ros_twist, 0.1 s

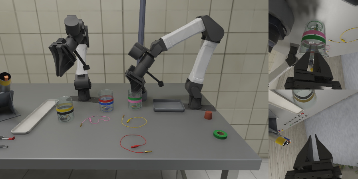R 290 -280 1061, 79 -21 -58, 28 96 3, 14. L 121 -2 926, 16 -56 -81, 97 24 2, 14. Camera 956 153 1260, -92 -17 -34, -18 98 0

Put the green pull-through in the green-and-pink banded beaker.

right_twist: {linear: {x: 0.000, y: 0.000, z: 0.000}, angular: {x: 0.00, y: 0.00, z: 0.00}}
right_gripper: {position: 0.014}
left_twist: {linear: {x: 0.000, y: 0.000, z: 0.000}, angular: {x: 0.00, y: 0.00, z: 0.00}}
left_gripper: {position: 0.014}
